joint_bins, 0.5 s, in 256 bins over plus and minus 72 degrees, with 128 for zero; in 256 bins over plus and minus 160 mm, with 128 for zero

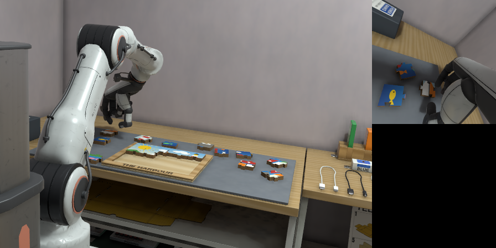R joints -6 35 69 17 68 -90, 747 199 46, 2 0 -100, 46 89 1, 28, tips 23 33 155, 24 101 157, 9 62 106, -14 57 94, -31 55 85. Torso joints 310. Base. Camera -592 -445 434, 93 27 -24, 29 -95 8

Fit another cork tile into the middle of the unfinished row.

126 155 86 115 166 97 52 128 128 128 128 128 128 128 128 128 128 128 128 128 128 128 128 128 128 128
